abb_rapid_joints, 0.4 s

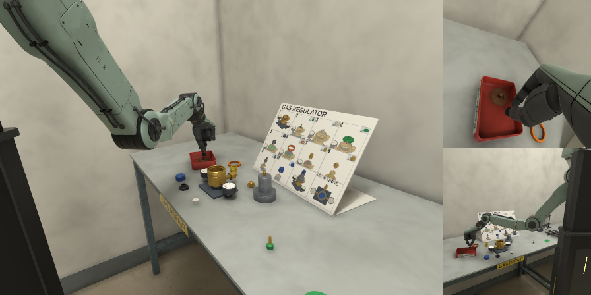R joints -75 30 68 -2 -58 4, 257 697 884, 2 6 -100, 31 95 6, 0, tips 19 46 148, 22 67 150, 8 53 77, -14 51 68. Torso joints 708. Base. Camera 365 -385 1235, -3 95 -31, 100 1 -6
MoveAbsJ [-74.8,30.4,68.3,-2.4,-58.4,3.6], vmax, fine, tool0;
g_MoveTo 0.0;
Set_thumb [19.3,46.5,148.4];
Set_index [22.1,66.9,149.9];
Set_middle [8.1,53.3,76.6];
Set_ring [-13.5,50.6,67.7];
Set_torso [708.1];
Set_base [0.0,0.0,0.0];

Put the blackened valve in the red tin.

MoveAbsJ [-74.9,30.5,61.3,-2.7,-51.3,4.1], vmax, fine, tool0;
Set_thumb [21.1,57.7,144.6];
Set_index [23.6,55.8,146.0];
Set_middle [8.1,53.3,76.4];
Set_ring [-13.5,50.2,68.4];
Set_base [0.1,0.0,0.0];
